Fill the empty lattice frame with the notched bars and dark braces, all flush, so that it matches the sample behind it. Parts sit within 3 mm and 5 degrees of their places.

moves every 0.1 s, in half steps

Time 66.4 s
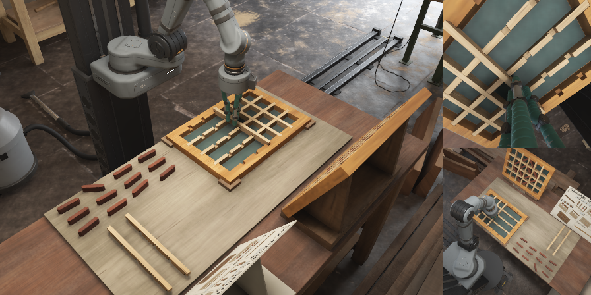C544 R516725522500600500430500428020e484606542

R500510500
R500510500
R500512500
R500508500
hold
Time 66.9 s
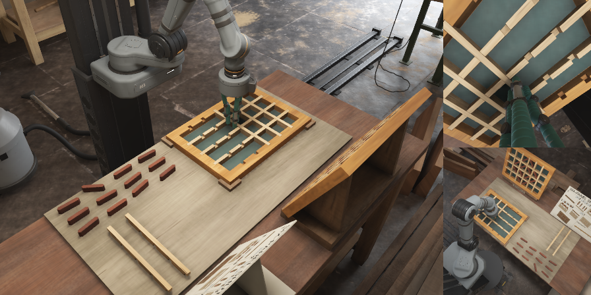C544 R516727522500600500430500428020e486607541

R500500500
hold
hold
R500500500500498500515
R500500500500498500503
hold
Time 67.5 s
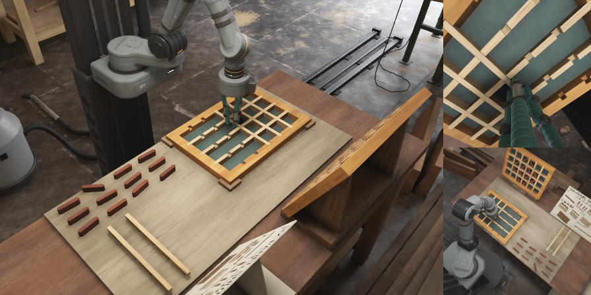C544 R516727522500600500431500428024e486607541

hold
hold
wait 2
R500490500
R498480498
R493474485
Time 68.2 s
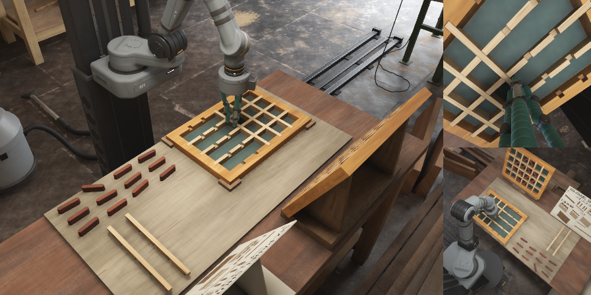C544 R516725522500600500431500427023e484606541

R483474467500500500507
R471480442
R461488423
R454494412
R451498406
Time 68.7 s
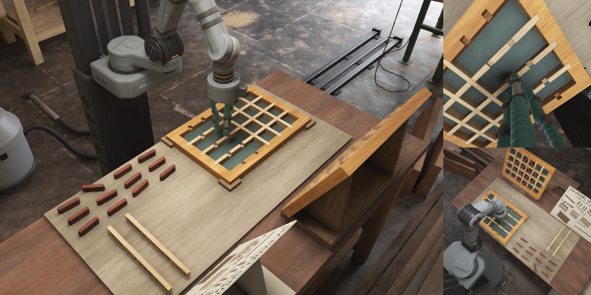C544 R507721503501600500431501428030e477605533

R451500406
R451502404
R451500404498502500500
R449500406
R451500406
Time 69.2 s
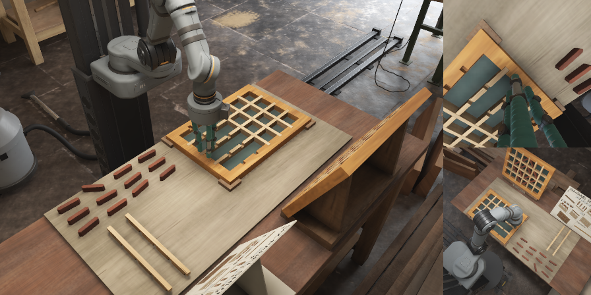C544 R495721480501600500431501428030e470607516

R451502404
R451502406
R451500406
R451500406
R451500406
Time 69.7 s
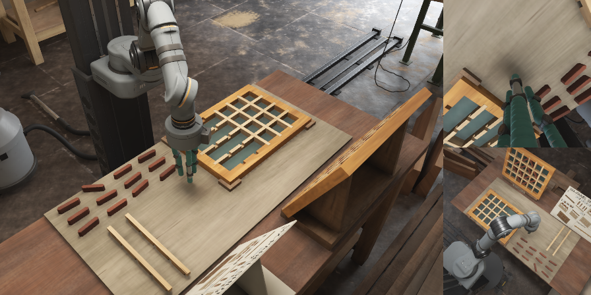C544 R480721452501600501430501428030e463613498

R449500406
R451500406498500500500
R451500404
R451502404
R451502404
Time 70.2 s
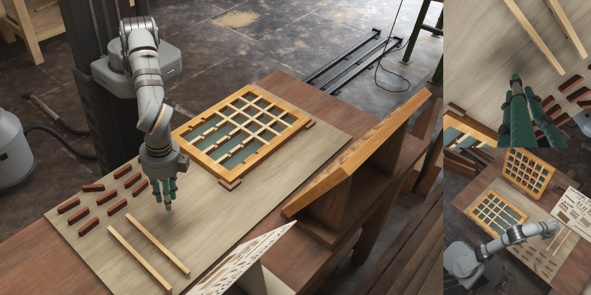C544 R467721426500600501430501428030e454624481

R451502406
R456504416
R463508427
R475510446
R485514463
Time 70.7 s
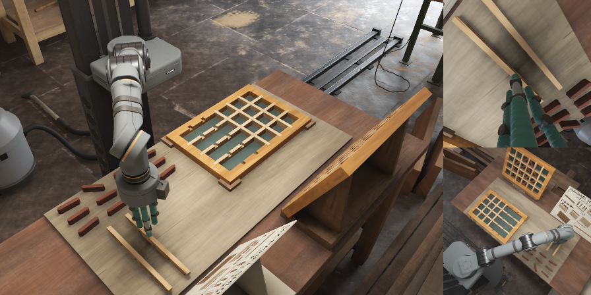C544 R458723408500600501430501428030e446643466

R492512479
R497508490
R500504496
hold
hold
hold
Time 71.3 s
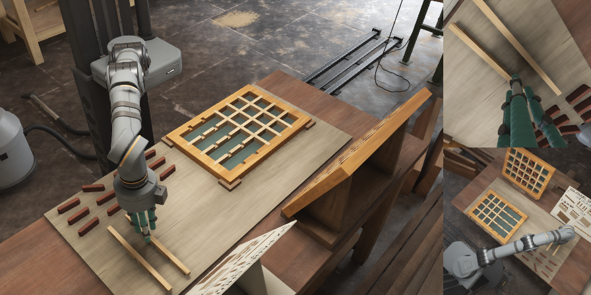C544 R457724406501600500430500428030e445646464

hold
R500508500500498502500
R502516498
R502520498
R500518500
R500512500
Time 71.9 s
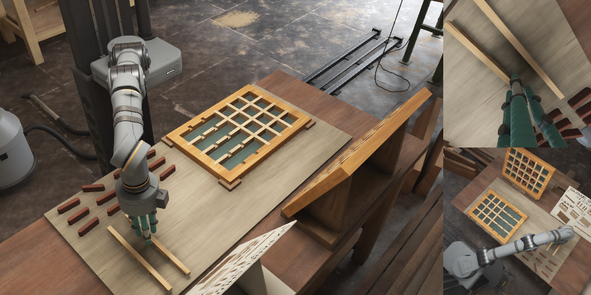C544 R457728406500600500431500428030e445648463

R500504500
hold
R500500500500502500483
hold
R500500500500500500500
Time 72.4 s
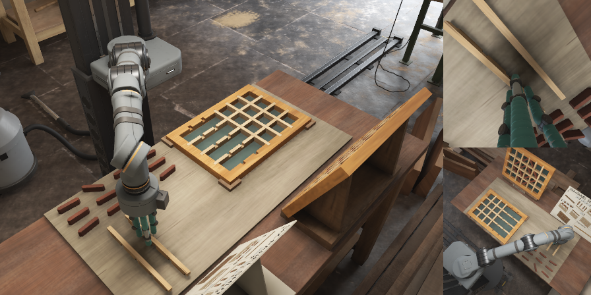C544 R457729406500600500430500428026e446648463

hold
hold
hold
hold
R500500500500500500504
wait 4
R500490500
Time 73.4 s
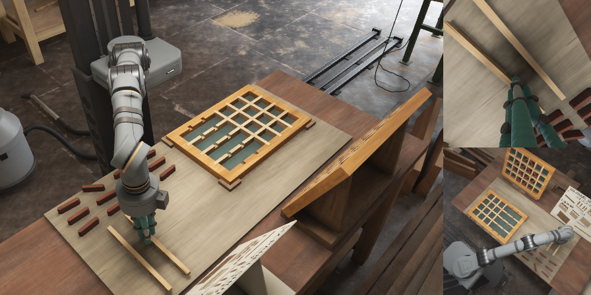C544 R457729406500600500431500428020e446648463

R500476500
R500460500
R502450504
R510456523
R520470546
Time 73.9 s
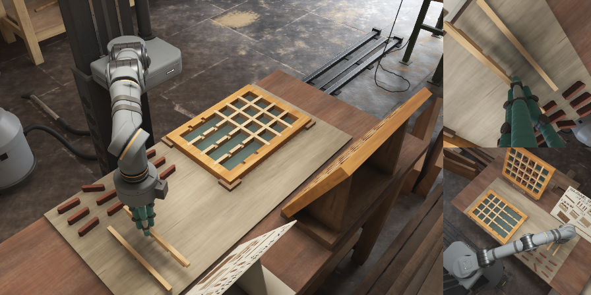C544 R458719408500600500431500428020e446643465

R535482571
R542490591
R547496600
R546500602
R546502602
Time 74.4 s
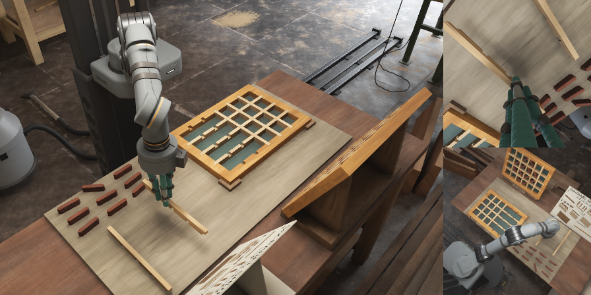C544 R468716428500600498431499428020e453621484

R548502604
R548500604
R546500602
R548500602e534472569
R548500602
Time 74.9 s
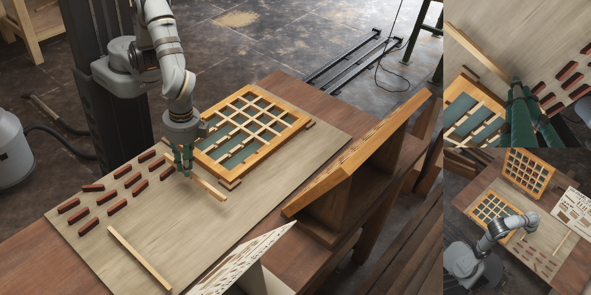C544 R481717458500600499431499428020e462610503

R548500602
R548500602
R547500600
R547500600
R548500602
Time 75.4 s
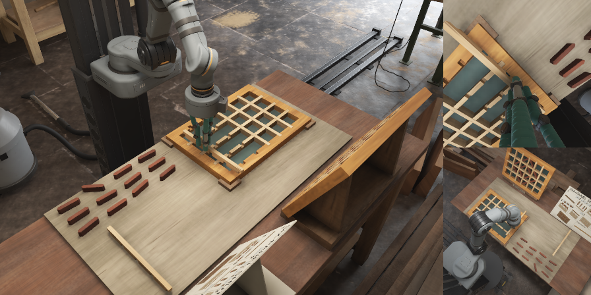C544 R494717485499600499431499428020e468605522

R547500600
R542504591
R537508579
R527512558
R518512539
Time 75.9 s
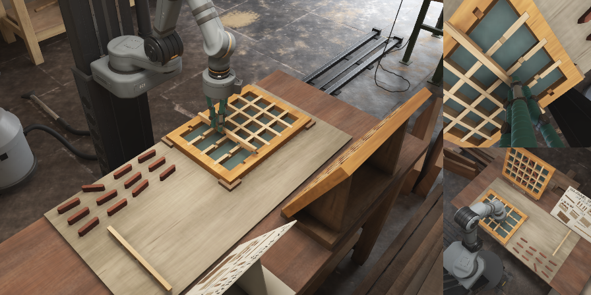C544 R504719508499600499431499428020e474603536

R510512519
R505510508
hold
hold
hold
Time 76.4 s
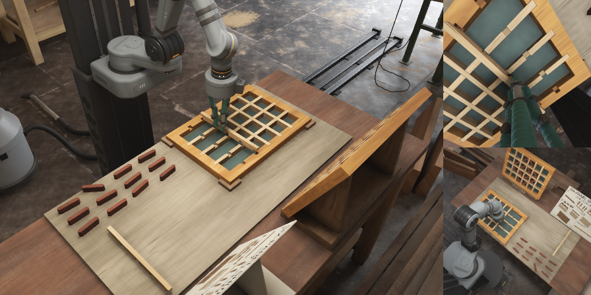C544 R506721511499600500431499428020e475604536

hold
R500500500
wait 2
R500502502
R500504502
R500506500
R500508500
R500510500
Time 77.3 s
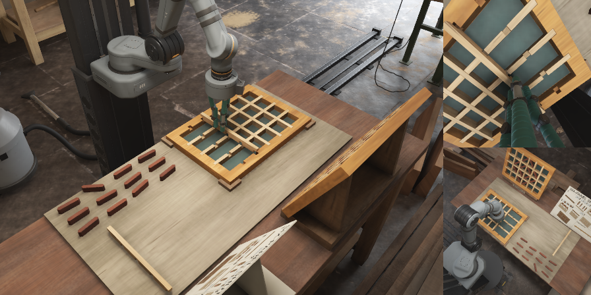C544 R506722511499600500431499428020e476604536

R500512500
R500512500
R500510500
R500510500
R500510500
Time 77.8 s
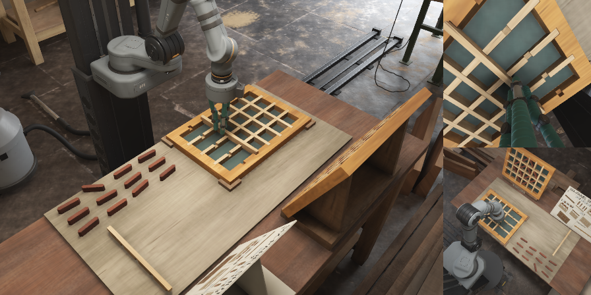C544 R506725511499600500431499428020e478605534

R500512500
R500512500
R500508500
hold
hold
hold
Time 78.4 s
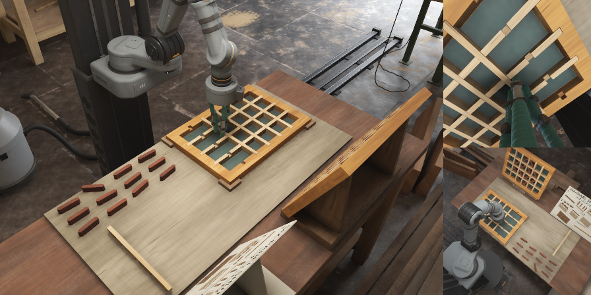C544 R506727511499600500431499428020e480606533

R500500500500500500515
R500500500500500500503
hold
hold
hold
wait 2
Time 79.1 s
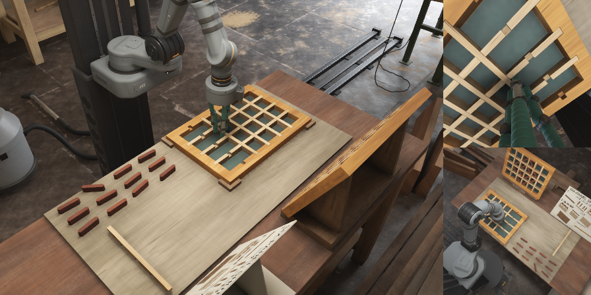C544 R506727511499600500431499428023e480606533

R500492500
R500482500
R500472500
R500468500
R500474500
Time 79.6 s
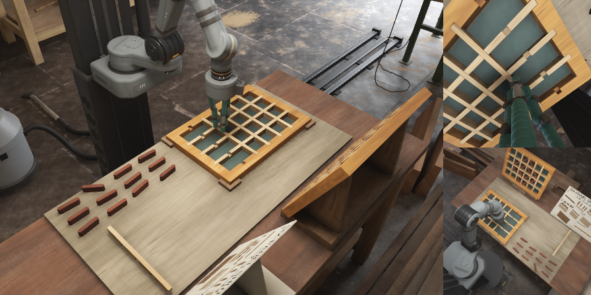C544 R506722511500600500431499428023e476604536

R500484500
hold
R500498500
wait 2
B500499500
B500490500
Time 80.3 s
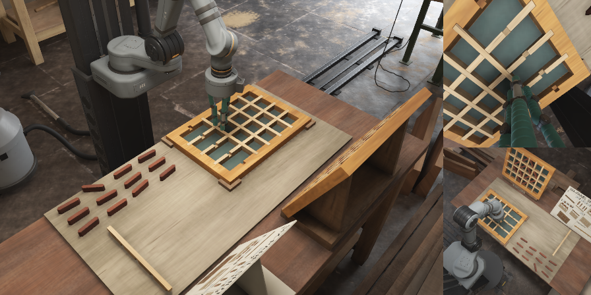C544 R506720511499600500431499428023e475603537

B500475500
B500460500
B500453500
B500455500
B500465500
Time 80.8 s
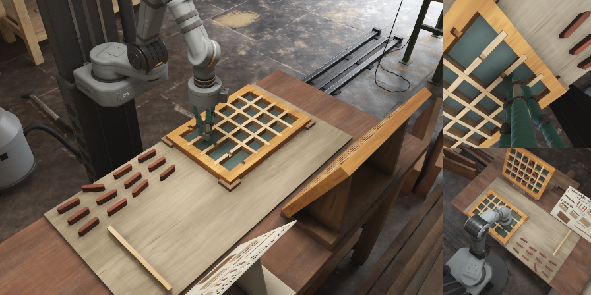C544 R492720497499600500431500428023e461603523

B500482500
hold
hold
hold
hold
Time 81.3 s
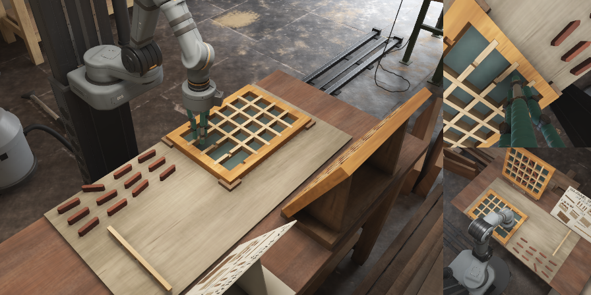C544 R489720494499600500431499428023e458603520

hold
hold
R497492494
R493484485
R483484463
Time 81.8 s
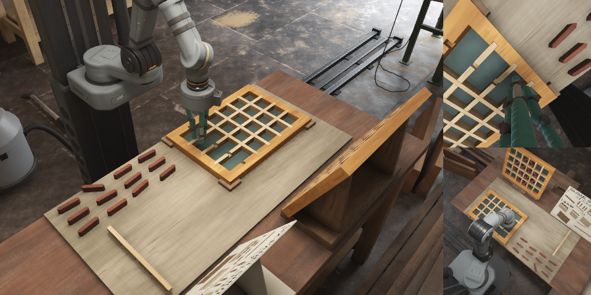C544 R488718492499600500431499428023e457603520

R474488440500500500507
R464494419
R457500406
R455504400
R454504398
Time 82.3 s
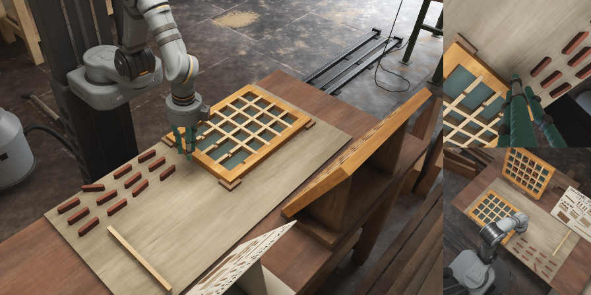C544 R479717471500600500431500428030e452605506

R454504398
R454504398
R454504398
R454506398
R454506398
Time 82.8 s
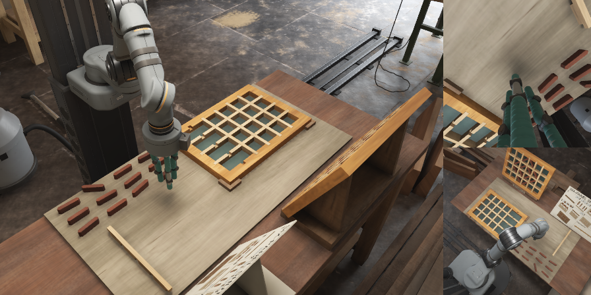C544 R467718443499600501431500428030e446611486

R454504398
R454504398
R455504400
R454506398
R455506400
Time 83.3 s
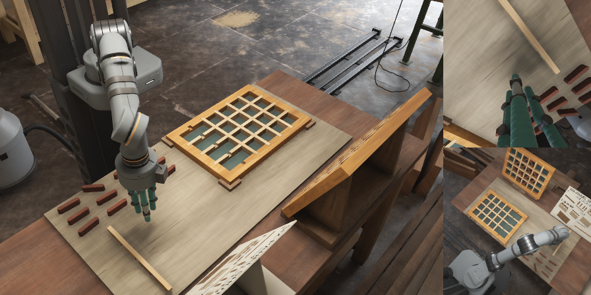C544 R455719415499600501431500428030e439622466

R459508407
R464510419
R476514438
R484514457
R492512477
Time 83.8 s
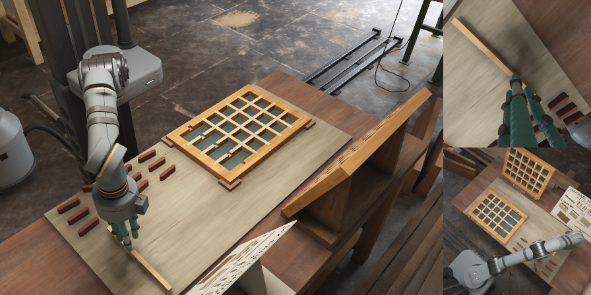C544 R447722397500600501430500428030e433637452

R495508490
R500504498
hold
R502500498
hold
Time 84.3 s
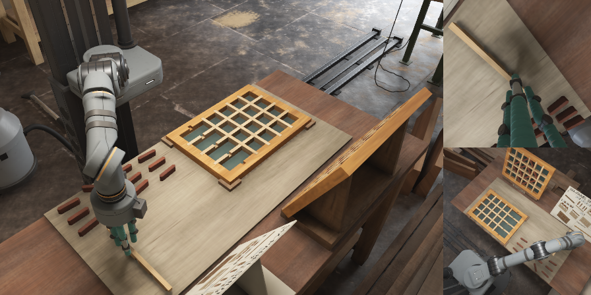C544 R446723395500600500431500428030e433638451

hold
hold
R500506500
R502512500
R502516502
R502514500500500498500
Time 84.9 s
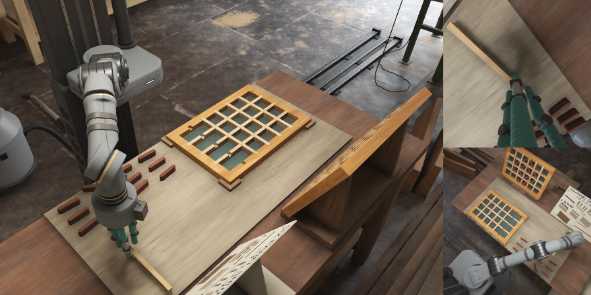C544 R446725395500600500431500428030e433639451

R502516500
R500518500
hold
hold
hold
